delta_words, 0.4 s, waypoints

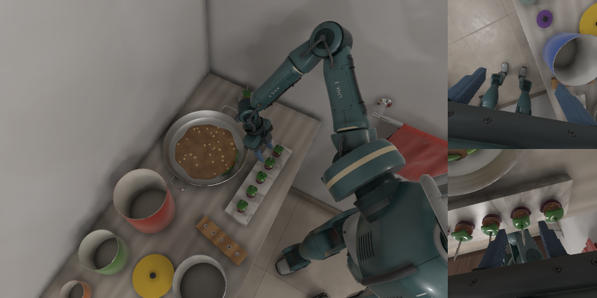R 151 975 490, 36 91 -22, 55 -1 83, 50. L 27 780 -73, 0 100 0, -42 0 91, 110. Base. Camera 1083, 0 89 46, 100 -1 0

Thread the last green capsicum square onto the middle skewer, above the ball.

R left 13 up 15 away 11 tipaway 0 L right 0 B500500500
